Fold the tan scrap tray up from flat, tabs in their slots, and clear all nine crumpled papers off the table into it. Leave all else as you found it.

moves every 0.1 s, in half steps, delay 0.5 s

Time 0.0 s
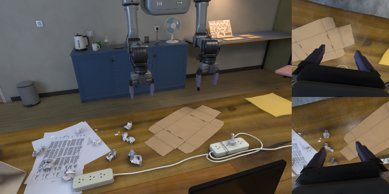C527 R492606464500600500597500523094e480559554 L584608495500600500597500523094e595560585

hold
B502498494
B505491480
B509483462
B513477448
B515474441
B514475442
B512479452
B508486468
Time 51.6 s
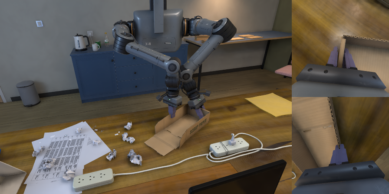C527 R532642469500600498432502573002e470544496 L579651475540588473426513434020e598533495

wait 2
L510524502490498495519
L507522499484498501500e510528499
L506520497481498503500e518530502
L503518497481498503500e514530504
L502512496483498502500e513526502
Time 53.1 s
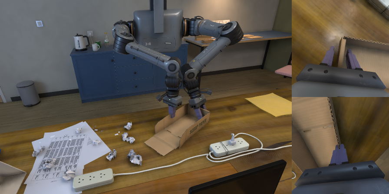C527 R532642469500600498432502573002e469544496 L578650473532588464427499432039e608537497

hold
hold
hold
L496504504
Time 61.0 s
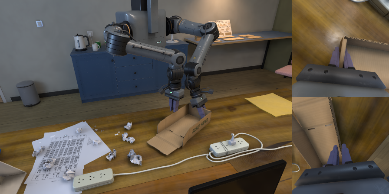C527 R534632469500600498431501572014e469536455 L580650474532588464429498430013e596541542

hold
hold
R503500489500484497500 L500508503503500497500
R506500476499468496500 L499512501504500496500
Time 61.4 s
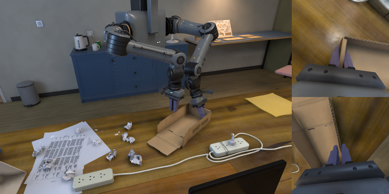C527 R534633469499600499431500572014e469536454 L581650474532588465429498430013e595541543

R503498470497464494500 L499514501
R503498470497462494500
R503498470497462494500
R503498470497464494500
R503498470499464496500
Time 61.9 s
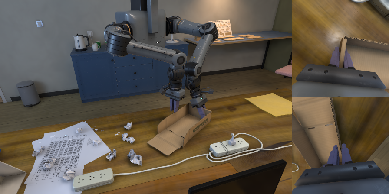C527 R535633468500600499427501568014e469536454 L581650474533588465429499429013e594542543

R503498470499462496500
R504498472497462494500e487486498
R503500473499464493500
R503498470499464493500
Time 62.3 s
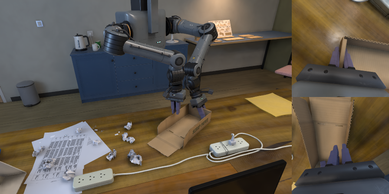C527 R536632462505600498411505545014e466535453 L581650474534588466429500429013e594542542

R501498472497462494500
R504498472497462494500
R504498472499462496500
R501498472499464496500
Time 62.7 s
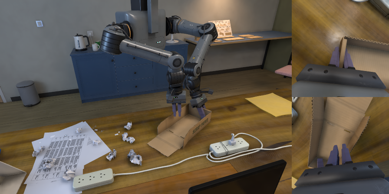C527 R537632455509600498402509518014e464533453 L581650474534588466429500429013e593542542

R503498473497464494500
R504498472497462494500
R503498470497462494500
R503500470497464494500
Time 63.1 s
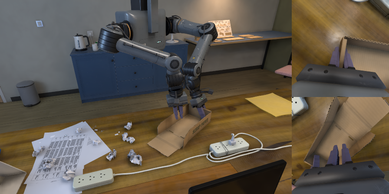C527 R538631449514599501402514490014e461532453 L581650474534588466429500429013e593542542

R506500468499464493500
R511500455498464491500
R517502441495468488500e518500502
R530506422495482483500e523510501
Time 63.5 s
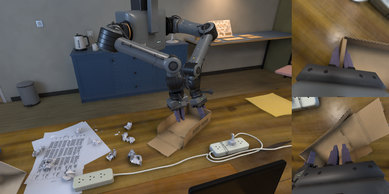C527 R539631443517598504409517462014e461531453 L581650474534588466429500429013e593542542

R540508404494498478500
R542516403494504478500
R539530414494506481500
R518554451498504489500
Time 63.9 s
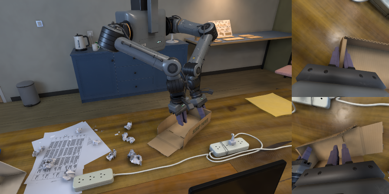C527 R541631434521598507424521438014e463530453 L581650474534588466429500429013e593542542

R492572494503500500500
R463558525512494513500
R447530542522492521500
R444524548522492521500
